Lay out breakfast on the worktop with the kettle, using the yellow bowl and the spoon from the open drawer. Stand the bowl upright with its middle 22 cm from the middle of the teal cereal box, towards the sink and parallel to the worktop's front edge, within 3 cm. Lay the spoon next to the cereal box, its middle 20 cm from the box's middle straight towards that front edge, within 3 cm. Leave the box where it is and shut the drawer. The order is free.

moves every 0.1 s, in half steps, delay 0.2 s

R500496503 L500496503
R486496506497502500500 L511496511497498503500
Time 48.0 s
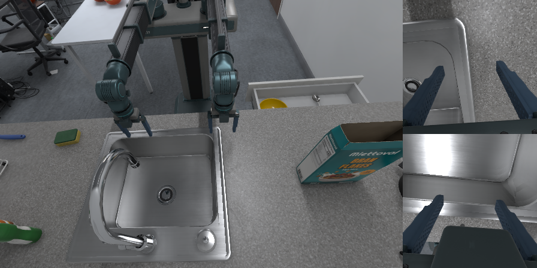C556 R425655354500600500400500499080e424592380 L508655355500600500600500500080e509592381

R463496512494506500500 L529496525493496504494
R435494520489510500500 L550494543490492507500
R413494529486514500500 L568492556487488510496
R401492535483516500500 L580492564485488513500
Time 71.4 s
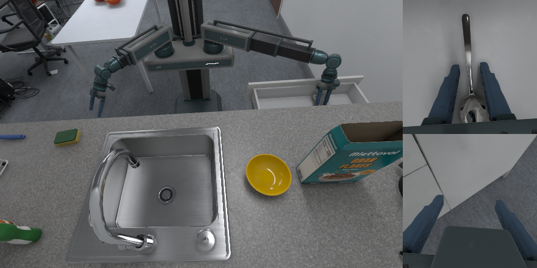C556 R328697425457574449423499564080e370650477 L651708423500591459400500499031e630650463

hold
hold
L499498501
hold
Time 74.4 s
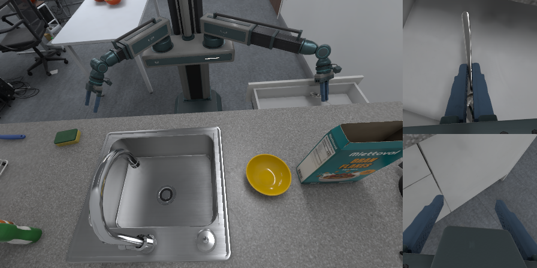C556 R328683425456573448423499564080e371637478 L650687421520580444406500465006e616637470

R499446501e501454501 L499444501e499454501
R499446501e501454501 L499444501e499454501
R499446501e501454501 L499444501e499454501
R499446501e501454501 L499446501e500454500
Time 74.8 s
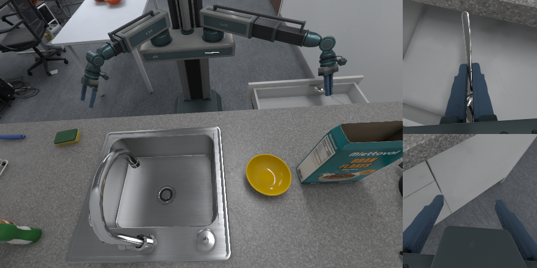C556 R328674425456573448423499564080e371627478 L650679421520580444406500465006e616627470

R499446501e501454501 L499444501e500454500
R499450501e500454500 L500448500e501454499
R500458503e496454496 L501456501e503454494
R500472500e497470497 L500472500e503470494
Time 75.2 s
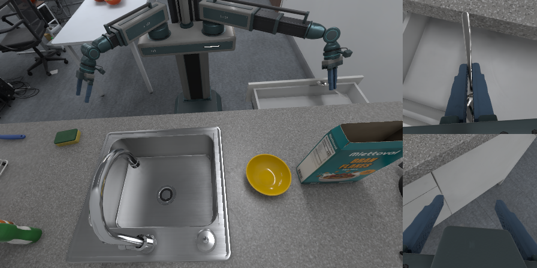C556 R328664425456573448423499564080e370617478 L650669421520580444406500465006e616617470

R500488500 L499488501
hold
hold
hold
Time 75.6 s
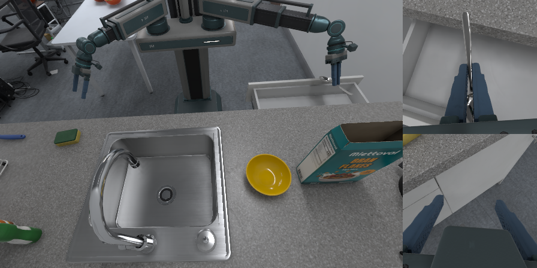C556 R328660425457574449423499564080e370613477 L650664420520581445406500465006e617613469

L491488489494502497500
L481480476487504496500
L467470456483506494500
L457468441482510493500
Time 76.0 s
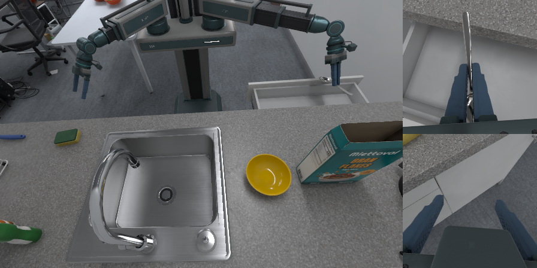C556 R328660425457574449423499564080e370613477 L648663418520579442406500467006e615613469

L444474426484512493500
L433482414490516496500
L428490410494516500500
L430494412497516500500
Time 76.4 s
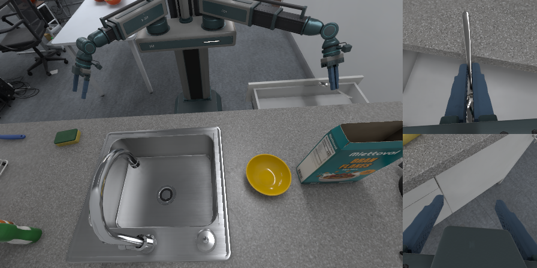C556 R328659425457574449423499564080e370613477 L635658401517571432403500476006e606613462

L429498413500516500500
L429502413501518501500
L430506414504516501500
L431508416507514501500
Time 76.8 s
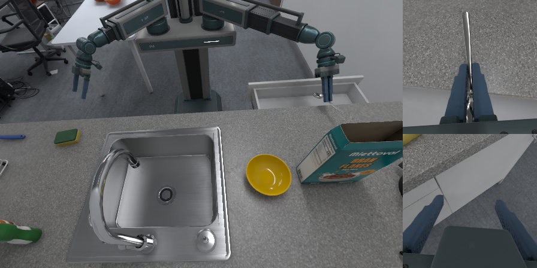C556 R328660425457574449423499564080e370613477 L620658382508572431401500488006e599613447

L434512421510512501500
L440516427513510501500
L447520437516510501500
L454524447518508501500
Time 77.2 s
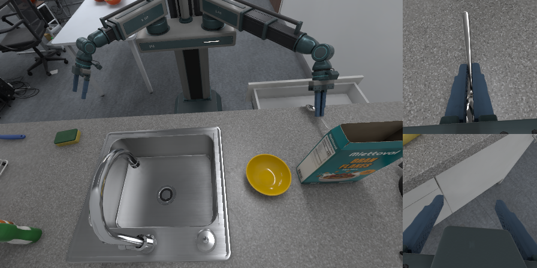C556 R328660425457574449423499564080e370613477 L606662366502578437400500496006e592613429

L467526465521504501500
L480524483523502500500
L490518496520502500500
L494514500517500500500
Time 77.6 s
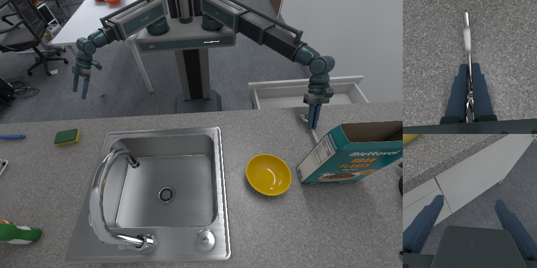C556 R328660425457574449423499564080e370613477 L600667359501586450400500499006e587613414

L496512501516500501500
L496508501513500501500
L499502501
hold
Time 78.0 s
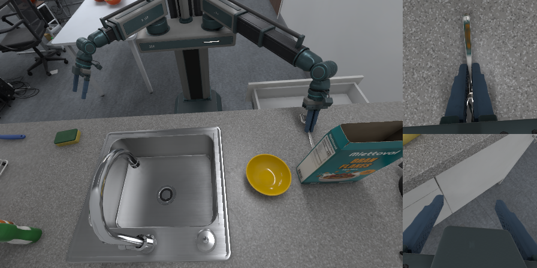C556 R328660425457574449423499564080e370613477 L599670359500591458400500499006e587613408

hold
L499500501501500501524
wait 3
L500500500
hold
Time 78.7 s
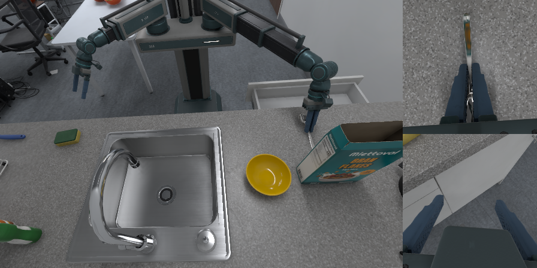C556 R328660425457574449423499564080e370613477 L599670359500591458400500499014e587613408

hold
hold
hold
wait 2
L499492507494500500500
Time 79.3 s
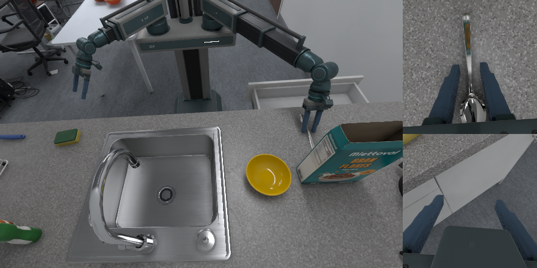C556 R328660425457574449423499564080e370613477 L599670359500591458400500499030e587613407

L499486513489500500500
L500478523482500499500
L500472531476500499500
L498466554473500499500
L502464575475500497497
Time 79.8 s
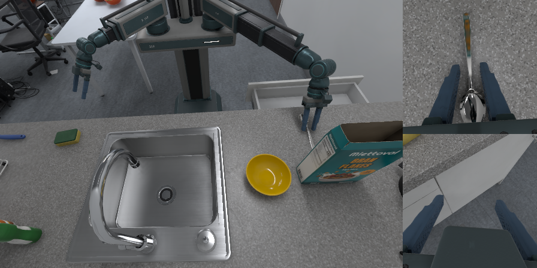C556 R328660425457574449423499564080e370613477 L599667363500585448400500499030e587613417

L515472590482498496500
L533482594490498496500
L549490593494498497500
L556492591497498497495
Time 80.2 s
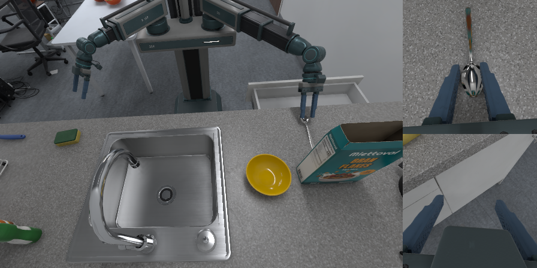C556 R328660425457574449423499564080e370613477 L602662377502578437400502498027e587613440

L560494590499498496500
L560494590497498494497
L560494590497496494500
L559494589499496496496
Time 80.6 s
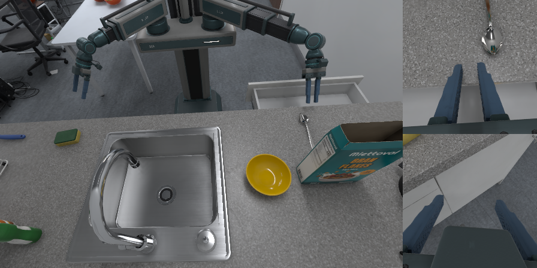C556 R328660425457574449423499564080e370613477 L615661398505576435400505497019e594613458

L560494587499498496500
L563494587499498496497
L563494587499498496500
L563494587499498496500
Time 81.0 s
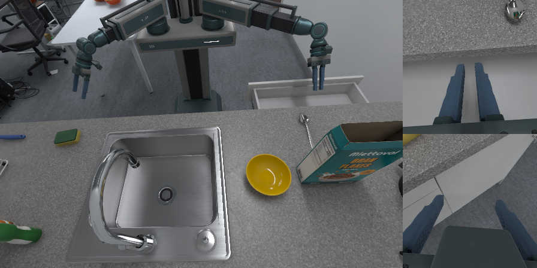C556 R328660425457574449423499564080e370613477 L627660414509574434400507495012e603613474

L563492587499496496500
L562494589499496496496
L560494587499498496500
L563494587500498494500
